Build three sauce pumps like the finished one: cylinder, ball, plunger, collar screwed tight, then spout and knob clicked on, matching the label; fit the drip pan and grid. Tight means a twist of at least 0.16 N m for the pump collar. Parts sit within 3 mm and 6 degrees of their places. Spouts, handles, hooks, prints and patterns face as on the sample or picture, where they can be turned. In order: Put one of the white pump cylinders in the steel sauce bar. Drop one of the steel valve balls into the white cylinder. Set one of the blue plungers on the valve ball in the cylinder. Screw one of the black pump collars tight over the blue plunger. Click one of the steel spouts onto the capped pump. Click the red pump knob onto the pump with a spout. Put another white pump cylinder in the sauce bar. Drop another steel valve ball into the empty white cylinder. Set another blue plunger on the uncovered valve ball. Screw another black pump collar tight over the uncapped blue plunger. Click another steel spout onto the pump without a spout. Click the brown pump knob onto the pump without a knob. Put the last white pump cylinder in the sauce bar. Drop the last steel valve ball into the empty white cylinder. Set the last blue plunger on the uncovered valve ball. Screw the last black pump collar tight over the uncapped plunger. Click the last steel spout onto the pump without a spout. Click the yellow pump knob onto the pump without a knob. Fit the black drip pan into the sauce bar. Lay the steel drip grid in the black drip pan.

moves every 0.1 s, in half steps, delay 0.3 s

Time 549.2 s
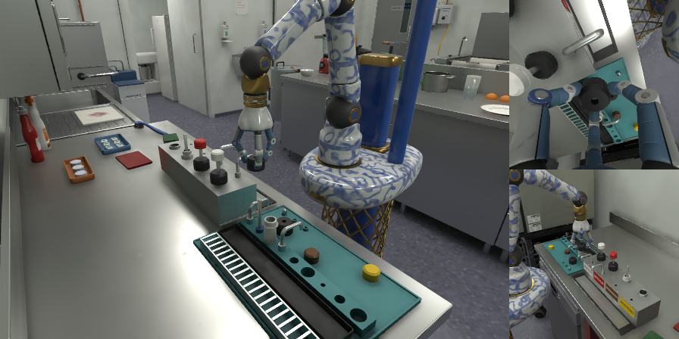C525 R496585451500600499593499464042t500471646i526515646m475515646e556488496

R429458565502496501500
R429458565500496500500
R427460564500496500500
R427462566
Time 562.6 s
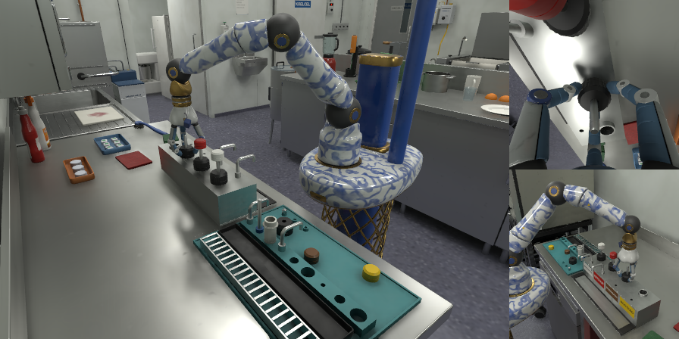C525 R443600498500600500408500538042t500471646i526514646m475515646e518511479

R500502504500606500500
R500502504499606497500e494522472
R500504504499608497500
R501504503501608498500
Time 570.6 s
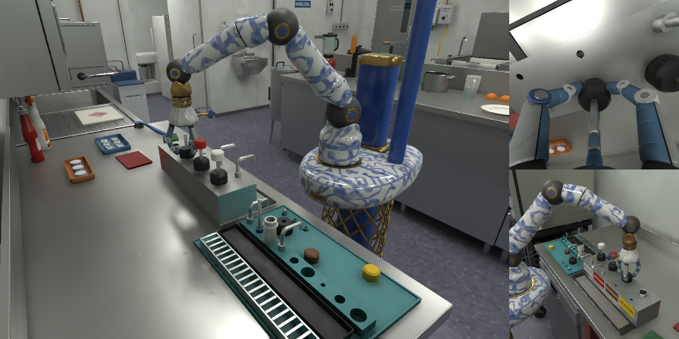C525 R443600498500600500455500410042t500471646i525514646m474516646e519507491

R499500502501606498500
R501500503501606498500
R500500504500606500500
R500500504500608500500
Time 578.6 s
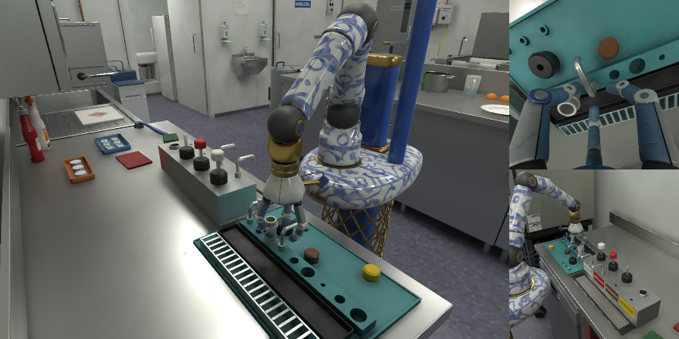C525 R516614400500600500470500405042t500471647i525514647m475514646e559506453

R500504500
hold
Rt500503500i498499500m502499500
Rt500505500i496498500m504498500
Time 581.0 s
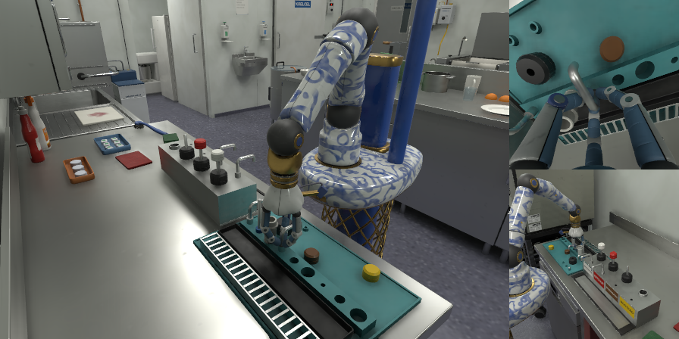C525 R516618400500600500470500405004t500491646i509506647m491505646e559507451

hold
R500478500
R500456500
R498434506
R495420513t500516491i480487486m519490487
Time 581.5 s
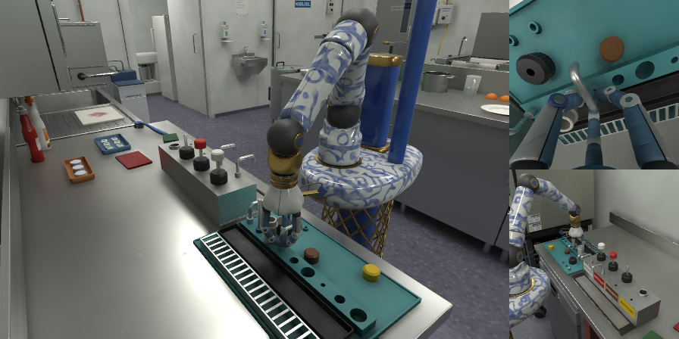C525 R516616400500600500470500405004t500491646i509506647m490505646e559507452

R487414527t500518489i478486483m521488485
R477414542t500520488i476485481m524487483
R468426558t500521487i474484480m524486481
R461436571
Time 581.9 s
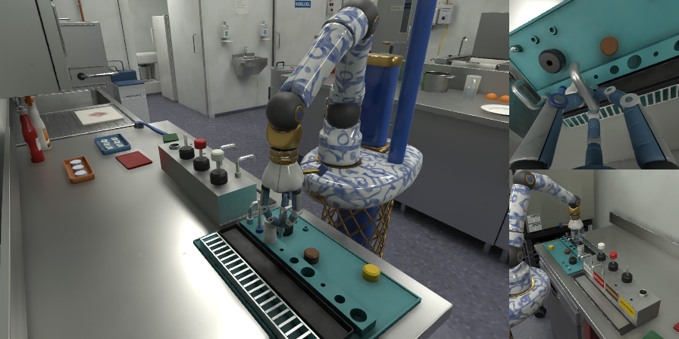C525 R514600403500600500470500405004t500491646i509506647m491505646e561500460

R458448580
R455460586
R455468587
R452474589
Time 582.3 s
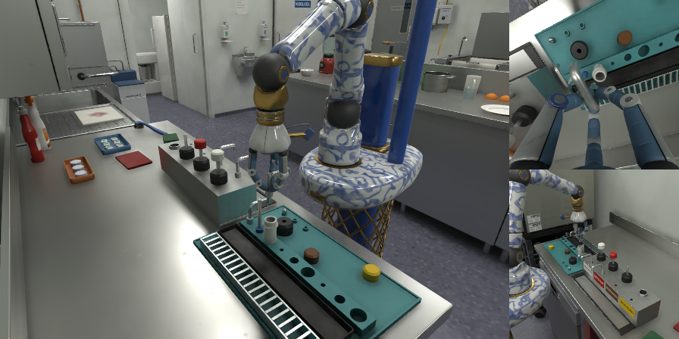C525 R506586418500600499470499405003t500492646i509506647m491505646e560494472

R452478589
R452482589t500518489i477485483m522488485
R451486590t500516491i479487485m519490487
R451490590t500515492i481488487m517491489
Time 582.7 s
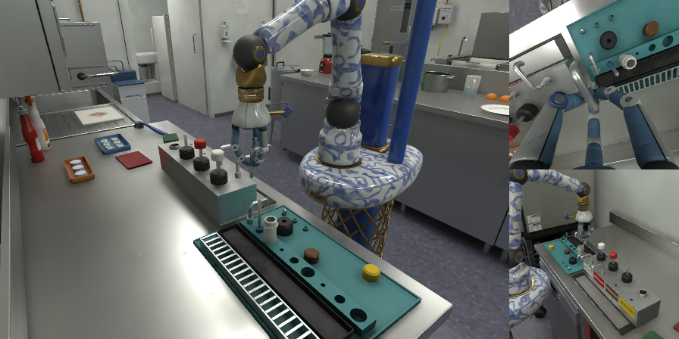C525 R495580437500600499470499405003t500492646i509506647m491505646e559490482

R451492592e491500512
R451494590t500516491i480487486m519490488
R451496590
R451498592t500515492i481488487m517491489
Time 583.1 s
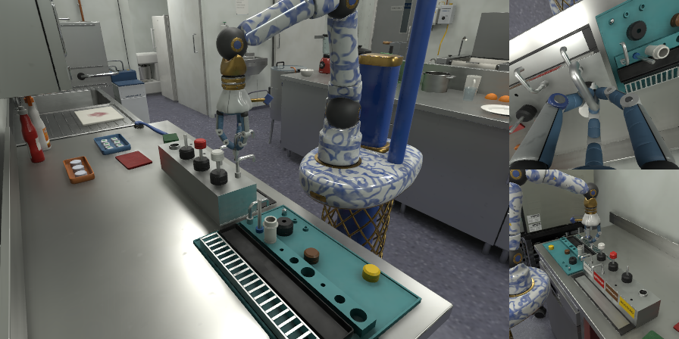C525 R484577457500600499470500405004t500491647i509506647m491505646e556490487

R451496592501500503500
R451496590
R451496590t500517490i479487484m520489486
R451498590t500516491i480487486m518490488
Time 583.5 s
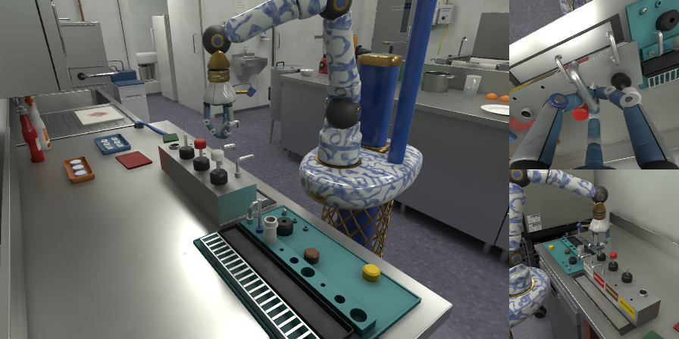C525 R473576476500600500470500405004t500491647i509506647m491505646e551491488

R450506590t500515492i481488487
R454520585t500516491i480487486
R465546568t500518489i477486483m521489485
R476568544t500520488i475485481m523487483
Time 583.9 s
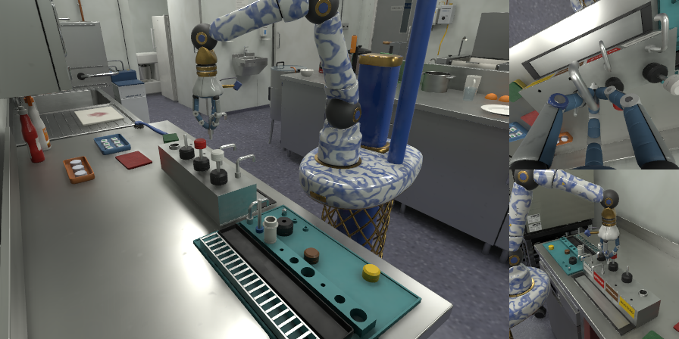C525 R463577496500600500470500405004t500491647i509506647m491505646e541494489

R487564521t500521487i474484479m524487482
R495546507e483512489
R502524501
Rt500518489i477485482m522488484
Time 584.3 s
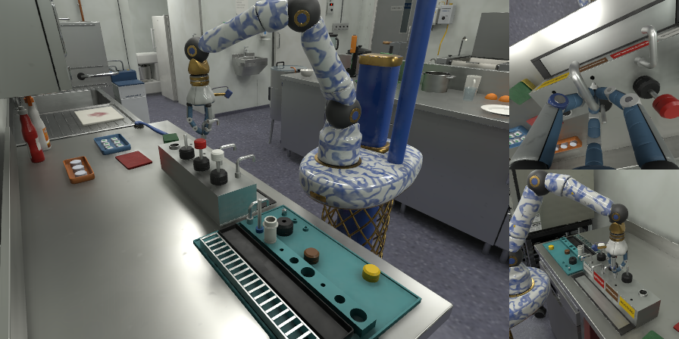C525 R457589507501600500470500405003t500492646i509506647m491505646e531499489

Rt500514492i481488487m517491489
hold
hold
R498512499496500499500
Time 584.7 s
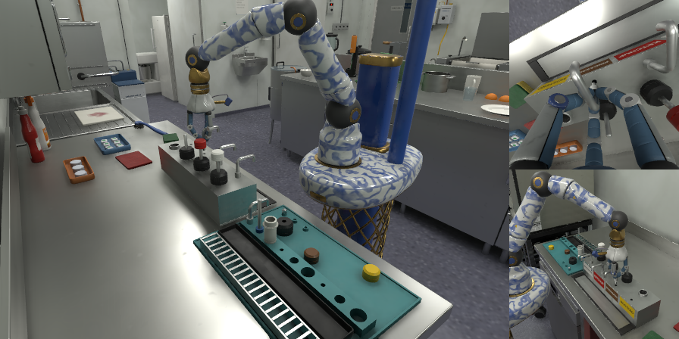C525 R457592507500600500470500405004t500492646i509506647m491505646e530500488

R496524499495502496500
R496526499497500497500
R500524500498500499500
R502522501
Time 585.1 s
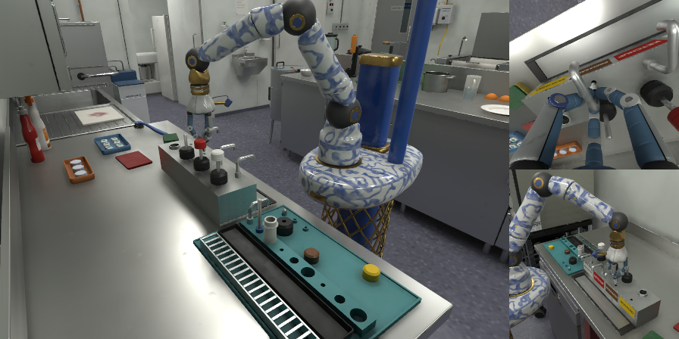C525 R456594507501600498469499405004t500492646i509506647m491505646e528501488

R500520500
hold
hold
Rt500517490i478487484m520489486
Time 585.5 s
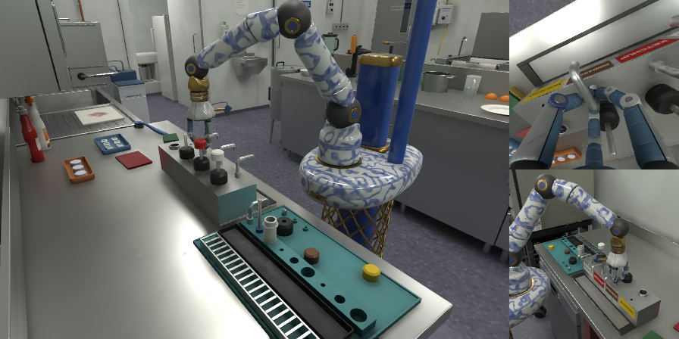C525 R456600507502600497469498405004t500491646i509506647m491505646e526502488

Rt500519488i476485481m522488484
R500504500t500521487i474484479m524487482
R500512500
R500520500
R500528500
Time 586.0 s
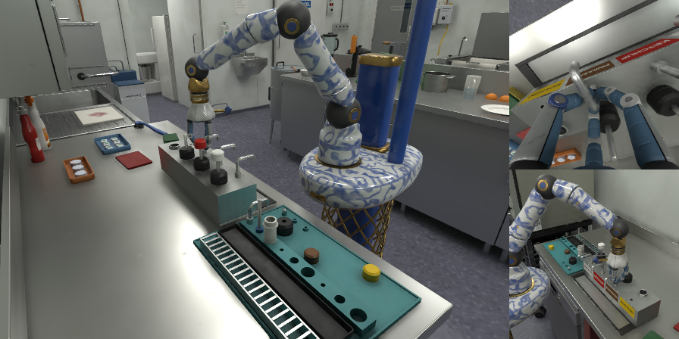C525 R456600507502600497469498405003t500492646i509506647m491505646e526502488

R501534498
Ri474485481
hold
hold
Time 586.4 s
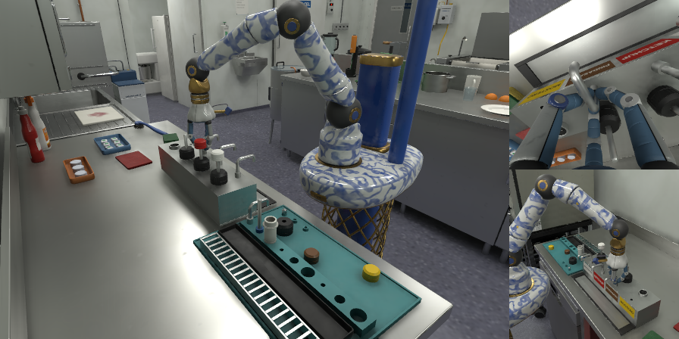C525 R456600507501600497469497405004t500492646i509506646m490505645e526502488

R499520497
R499510497
R499500497
R501490496
R501490496
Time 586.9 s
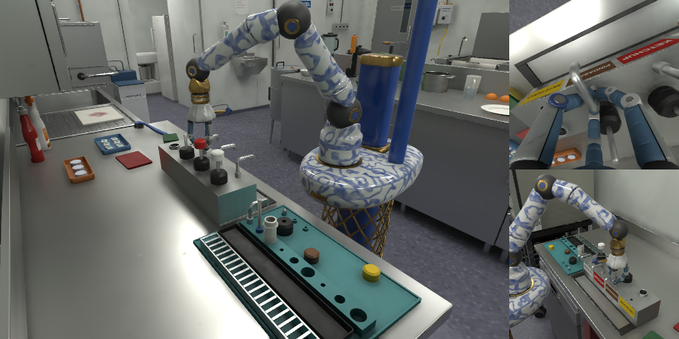C525 R456600507501600497469498405003t500492646i509506646m491505644e526502488

Rm525486482
R499492497
hold
hold
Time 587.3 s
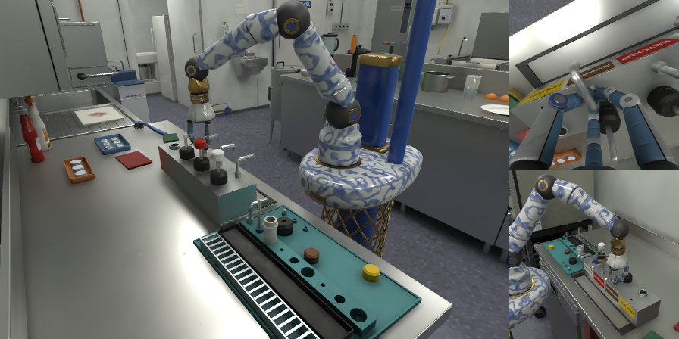C525 R456600507502600497469498405003t500492646i509505647m490505646e526502488

R501496498
R501500498t500516491i480489487m520490487
Rt500506497i493496496m507496496
Rt500499500i501500500m499500500
Rt500499500i501501500m499501500
Rt500498500i501501500m499501500
Rt500498499i502501499m499501499
Rt500494499i505503500m496503500
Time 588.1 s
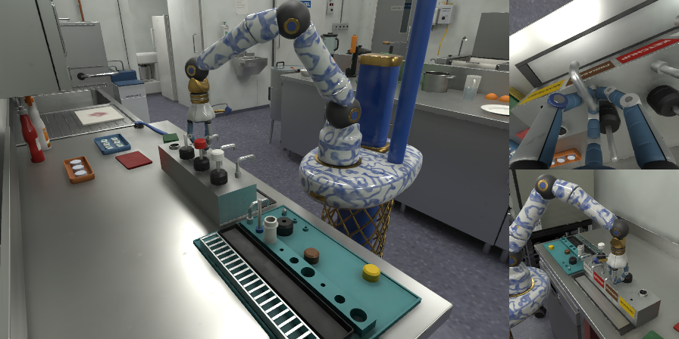C525 R456600507502600497469498405008t500489647i510506647m488505646e526502488

Rt500487499i509505500m489507500
Rt500484500i513508500m486509501
Rt500488500i511506500m490507501
Ri507504500m495503500
Rm499501500
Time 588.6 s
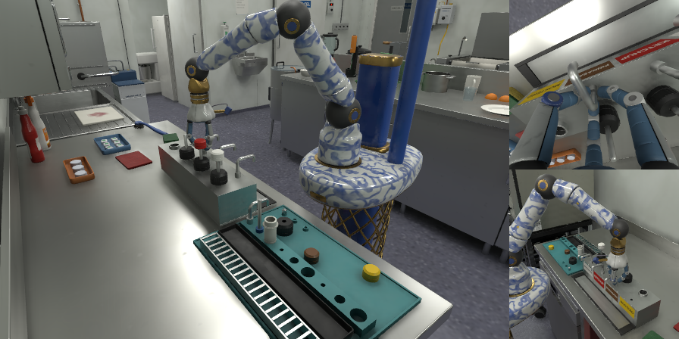C525 R456600507502600497469498405022t500480646i516509647m483509646e526502488

hold
hold
R500480500
R500458500t500497500i503502500m497502500
R500442500
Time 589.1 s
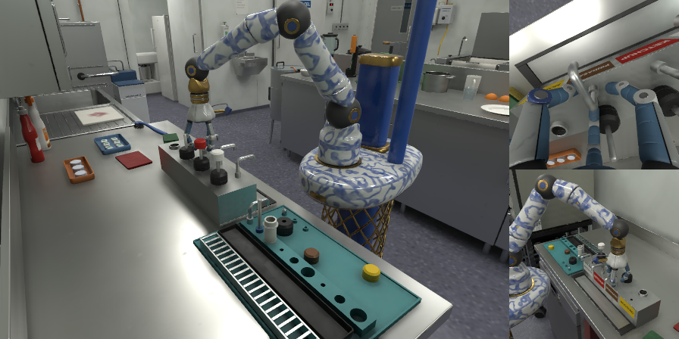C525 R456600507502600497469498405041t500471646i524514647m475514646e526502488

R503434499
R510424485500502500500e533482498
R521420468501506498500
R537434444501508498500
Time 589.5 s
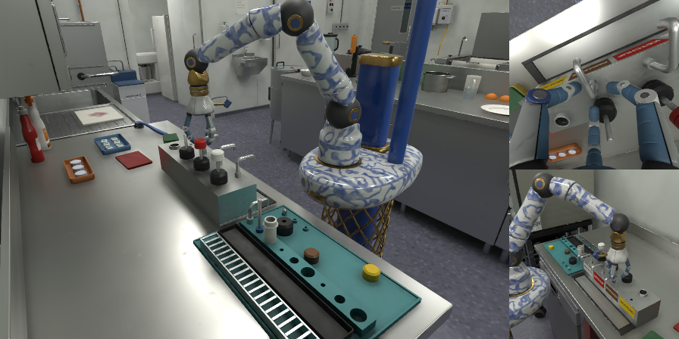C525 R456590507501600497469498405046t500469646i527516647m473516646e531499490

R550456427500510500500
R559480416501512498500
R561496412501512498500
R559510411501512498500
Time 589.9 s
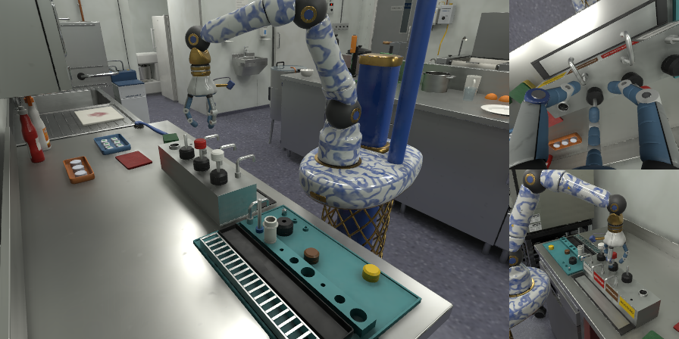C525 R462575498501600498465498406047t500468646i527516647m472516646e543493489

R559516411499514497500
R558520413498516499500
R559524416500516500500
R560526414501514498500
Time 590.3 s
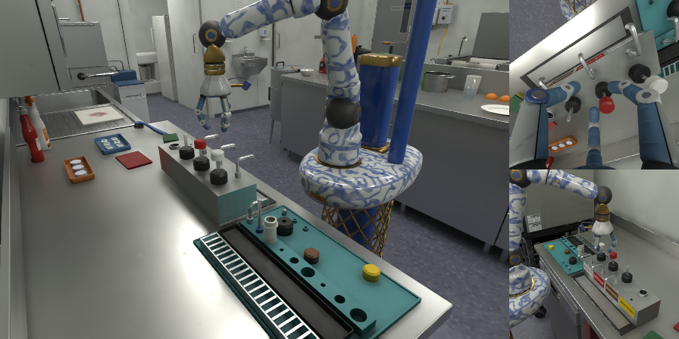C525 R476575479501600499456499410047t500468646i527516647m472516646e554490491

R558526413501516498500
R557526415500516500500
R559526416498516499500
R559528416498516499500e512504470
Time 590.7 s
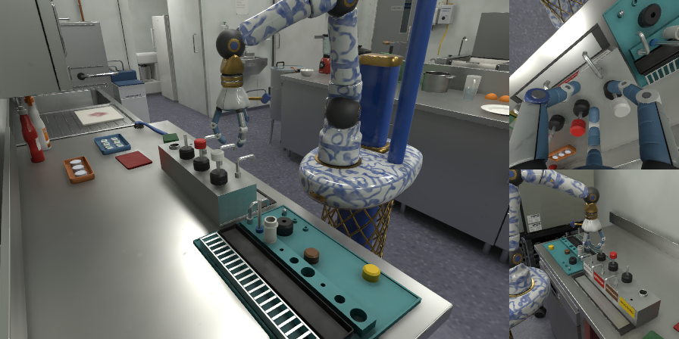C525 R489580460501600499446500416047t500468646i527516647m472516646e559489491

R555528414500516500500
R557528415501516498500
R556528417500516500500
R557528415500516500500
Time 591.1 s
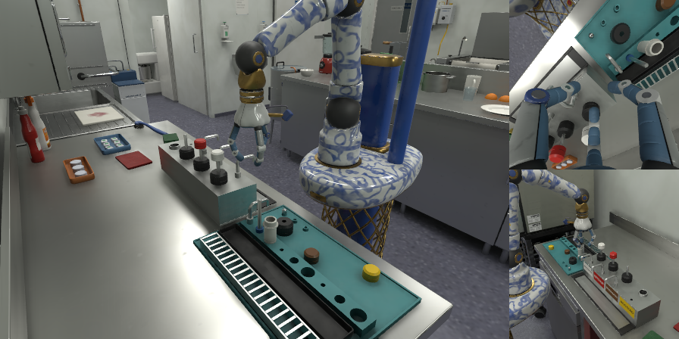C525 R502586442500600499436500423047t500468646i527516647m472516646e562489485

R557528415498514499500
R556530417498514499500
R556534419498514499500
R553544420500512500500
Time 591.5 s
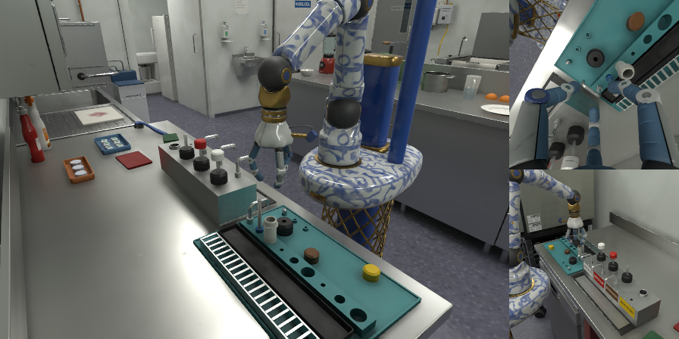C525 R514593424500600500427500432047t500468646i527516647m472516646e564492475

R550552423500510500500e519534435
R543566435498508499500e517538436
R534574451498508499500
R517566472
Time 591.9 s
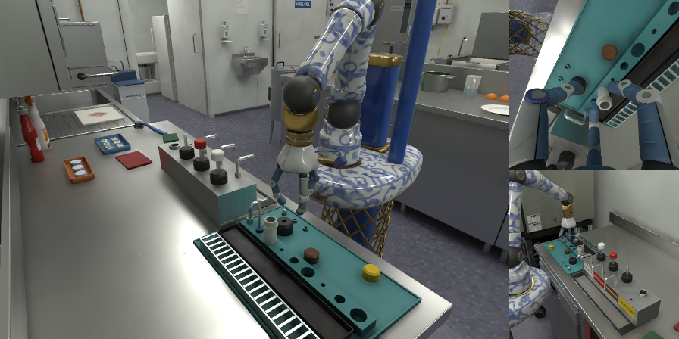C525 R527601406500600501421500439047t500468646i527516647m472516646e568498462

R504548489497502501500
R500524500
R499506502
hold
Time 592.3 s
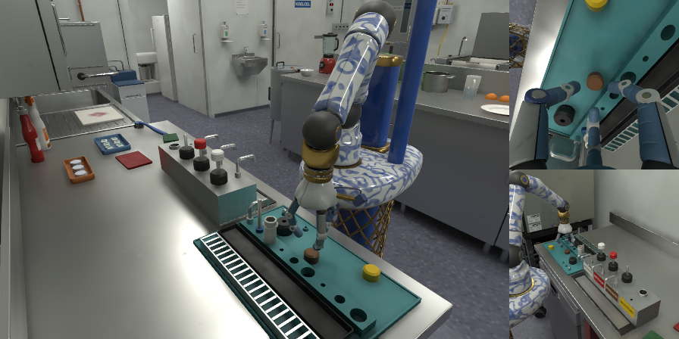C525 R533616397500600501418501443047t500468646i527516647m472516646e569505452

hold
hold
R497520501
R496538500t500502500i498498500m502499500
